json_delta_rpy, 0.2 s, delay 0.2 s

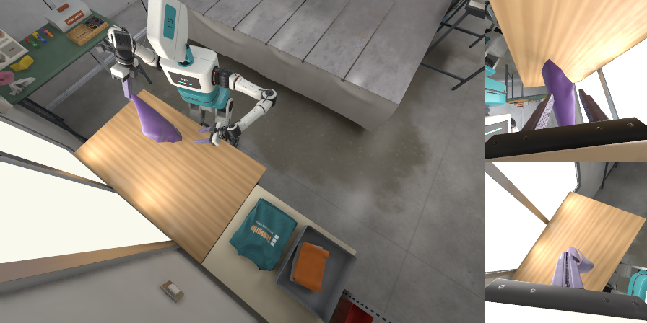R 449 -104 526, 34 -32 -88, -94 -16 -31, 3. L 451 199 266, 15 -88 -46, 99 13 6, 64. Base. Camera 857 644 1241, -32 -13 -94, -31 95 -3

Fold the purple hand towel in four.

{"right": {"position": {"x": 0.1, "y": 0.1, "z": 4.8}, "grip": 0.01}, "left": {"position": {"x": 0.0, "y": 0.1, "z": 5.0}}}
